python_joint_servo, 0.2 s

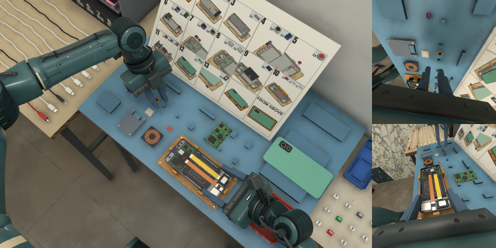R joints 47 26 -69 94 -92 44 -46, 430 75 42, 1 84 -55, 100 0 2, 64. L joints 66 55 -73 74 102 -81 94, 500 315 51, -8 -41 -91, 98 -18 -1, 19. Torso joints 376. Base. Camera 260 39 861, 27 21 -94, 63 -78 1
right.servo_j([0.814, 0.461, -1.198, 1.639, -1.599, 0.774, -0.801])
right.gripper.move(0.064)
left.servo_j([1.151, 0.961, -1.274, 1.294, 1.788, -1.420, 1.642])
left.gripper.move(0.019)
torso.move(0.376)
base.move(0.000, 0.000, 0.000)

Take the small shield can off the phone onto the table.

right.servo_j([0.813, 0.453, -1.213, 1.617, -1.610, 0.786, -0.793])
left.servo_j([1.126, 0.995, -1.278, 1.506, 1.742, -1.346, 1.856])
left.gripper.move(0.016)
